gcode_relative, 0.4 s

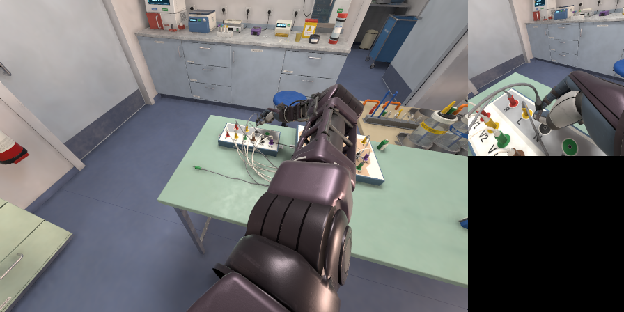R 353 -662 938, 58 46 -68, 62 -79 0, 1, tips 15 29 104, 14 48 106, 6 37 53, -8 36 47, -18 35 42. Base. Head -56 48. Camera 93 -70 1413, 37 -56 -74, -83 -55 0

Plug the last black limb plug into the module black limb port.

G91 G1 X-0.2 Y0.1 Z-1.1 A0.0 B0.0 C0.0 S0.0
M100 (thumb) -1.7 -2.8 2.0
M100 (index) -0.5 2.5 1.0
M100 (middle) 0.0 1.0 -0.9
